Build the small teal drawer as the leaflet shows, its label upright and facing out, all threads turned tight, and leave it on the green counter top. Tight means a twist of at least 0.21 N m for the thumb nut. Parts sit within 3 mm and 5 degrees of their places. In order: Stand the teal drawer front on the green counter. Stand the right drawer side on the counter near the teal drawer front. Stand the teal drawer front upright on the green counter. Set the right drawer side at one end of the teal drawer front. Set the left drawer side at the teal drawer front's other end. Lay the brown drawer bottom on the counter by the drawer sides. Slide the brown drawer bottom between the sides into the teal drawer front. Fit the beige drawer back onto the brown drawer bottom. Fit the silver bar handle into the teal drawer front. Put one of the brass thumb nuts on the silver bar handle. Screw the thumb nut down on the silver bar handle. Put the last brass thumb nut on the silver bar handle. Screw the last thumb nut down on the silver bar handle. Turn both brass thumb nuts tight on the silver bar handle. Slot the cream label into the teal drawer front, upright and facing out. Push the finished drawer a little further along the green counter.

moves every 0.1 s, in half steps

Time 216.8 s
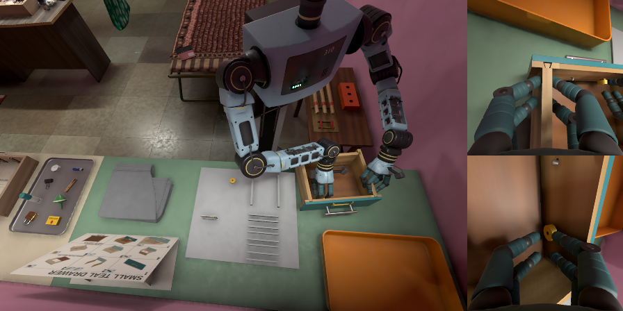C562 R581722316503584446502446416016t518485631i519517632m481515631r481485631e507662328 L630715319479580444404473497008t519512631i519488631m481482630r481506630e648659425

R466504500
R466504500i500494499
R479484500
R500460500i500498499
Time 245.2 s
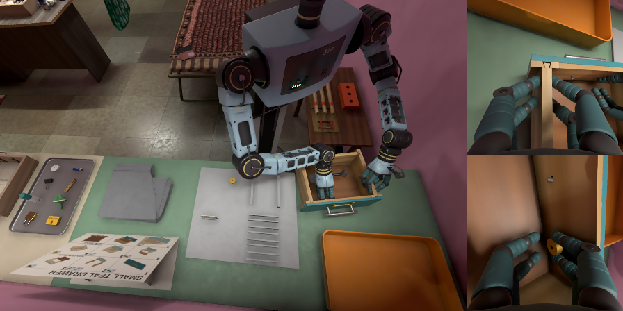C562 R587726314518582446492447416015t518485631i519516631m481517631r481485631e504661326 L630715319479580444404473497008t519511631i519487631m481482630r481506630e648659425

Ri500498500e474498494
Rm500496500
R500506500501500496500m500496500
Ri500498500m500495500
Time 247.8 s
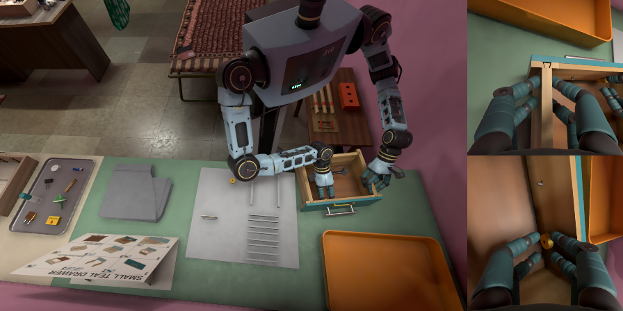C562 R586721313520582447491447415013t518485631i519515631m481515631r481485631e502660325 L630715319479580444404473497008t519511631i519487631m481482630r481506630e648659425

R510504501500500547500
R507512501499500538500
R502524501499500523500i500501500
R497536500
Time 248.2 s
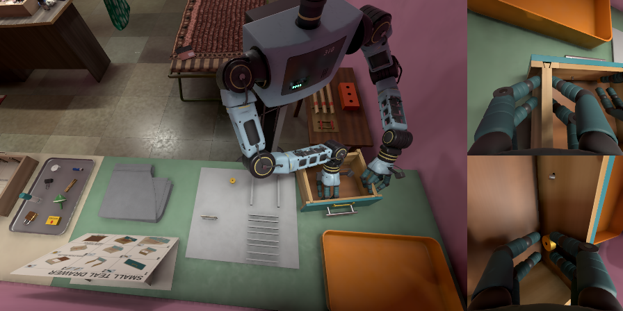C562 R587723313500584446504446416013t518485631i519515631m481515631r481485631e514659326 L630715319479580444404473497008t519511631i519487631m481482630r481506630e648659425

R496530499
hold
R497512497503500490500
R497510497502500478500
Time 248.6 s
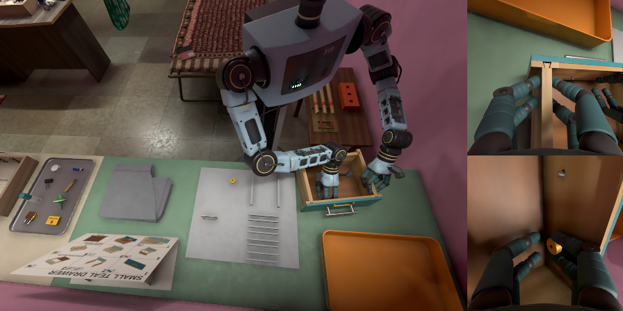C562 R587726314500584446504446416015t518485631i519517631m481517631r481485631e515660328 L630715319479580444404473497008t519511631i519487631m481482630r481506630e648659425

R497508497502500463500m500498499
R497508497503500453500i500498500
R498508499504500454500e432502490
R498506499505500460500m500497500e444500492
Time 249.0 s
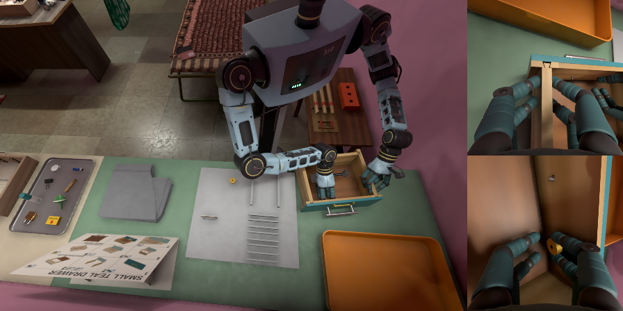C562 R587726314516583446494446416015t518485631i519516631m481517631r481485631e505661326 L630715319480580444404473497008t519511631i519487631m481482630r481506630e648659425

R500506500503500474500i500498500
Rm500496500
Ri500497500
Rm500495500
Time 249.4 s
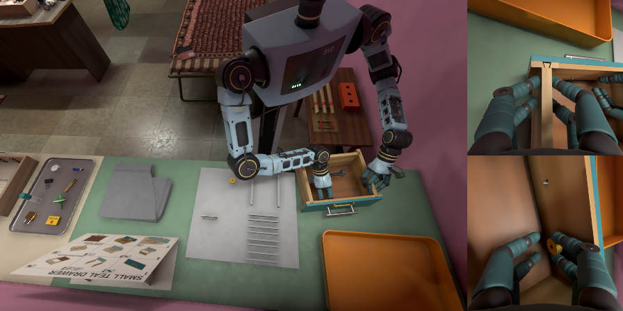C562 R587726313527580447486448415015t518485631i519516631m481517631r481485631e501661326 L630715319480580444404473497008t519511631i519487631m481482630r481506630e648658425

hold
Lt500475487i500536477r500463466
R497500500i500497500
R494490500m500495500
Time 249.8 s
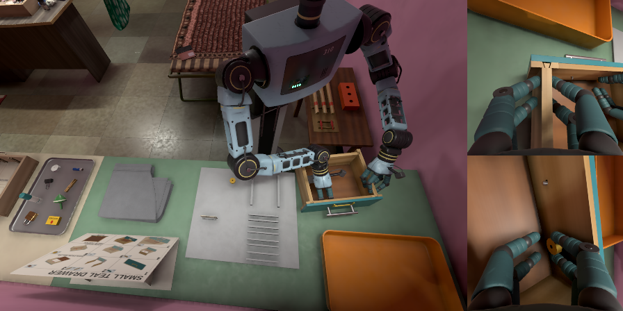C562 R587726313527580447486448415014t518485631i519516631m481516631r481485631e501661326 L630715319480580444404473497008t519511631i519487631m481482630r481506630e648658425

R490478499i500497499m500495499
R487468500i500497499
R489468501
R493478502i500501500m500500499
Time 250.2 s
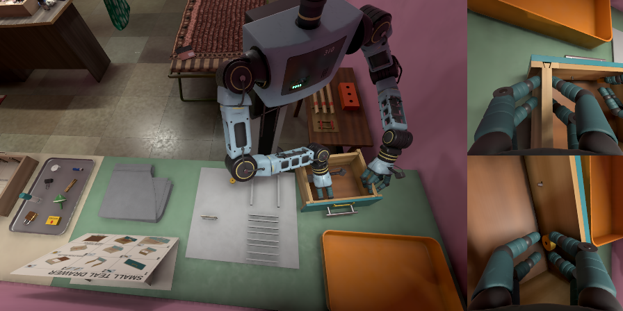C562 R586722313527581447487449415012t518485631i519513631m481512631r481485631e498660324 L630715319479580444404473497008t519511631i519487631m481482630r481506630e648658425

Rm500503500
Ri500502500
hold
hold
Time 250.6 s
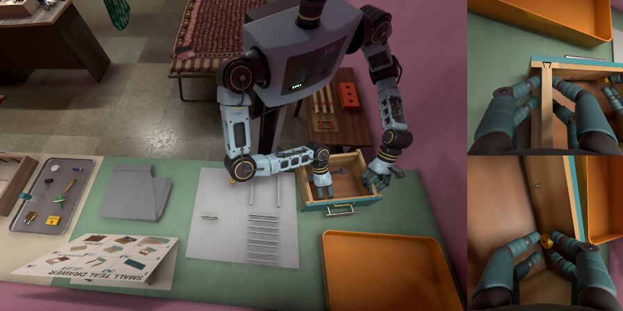C562 R585720313527581447486449415013t518485631i519515631m481514631r481485631e498660324 L630715319479580444404473497008t519511631i519487631m481482630r481506630e648658425

R500500500499500507500
R503500500499500520500
R506498500499500536500
R510498501497500550500e586492504
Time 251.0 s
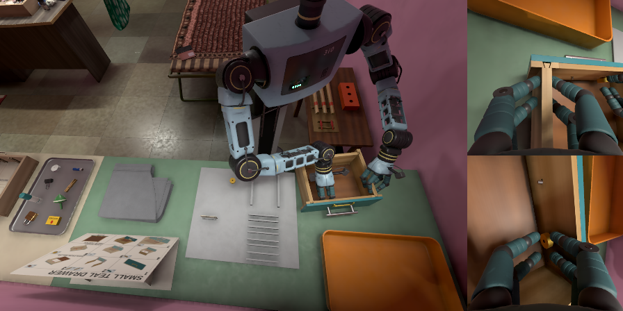C562 R586721313517583447493447415014t518485631i519515631m481515631r481485631e502660324 L630715319480580444404473497008t519511631i519487631m481482630r481506630e648658425

R514498502497500563500e610486512
R517498501498500571500
R516498500500500568500
R513498500500500560500
